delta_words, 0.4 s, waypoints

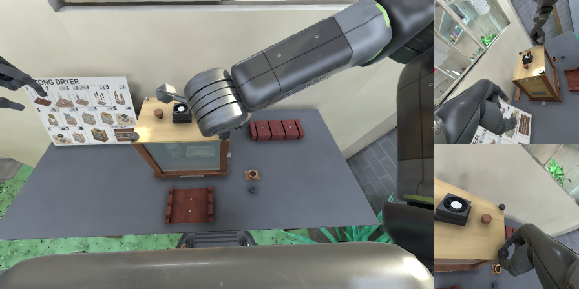R 26 342 263, 1 100 0, 38 0 92, 9, tips 14 29 124, 16 63 126, 7 45 63, -10 43 56, -22 41 51. L -434 242 284, 16 98 12, -79 20 -58, 24, tips 16 -20 124, 15 -74 126, 7 -43 74, -10 -40 66, -21 -39 60. Base. Head -2 54. Camera 616, 0 84 55, 100 0 0

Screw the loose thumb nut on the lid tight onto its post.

R near 1 tipaway 0 open 1t500499500i500502500m500500501r500499500l500500500 L left 1 tipaway 0 open 1t500500500i500500500m500500500l500500500 B500500500 E500500
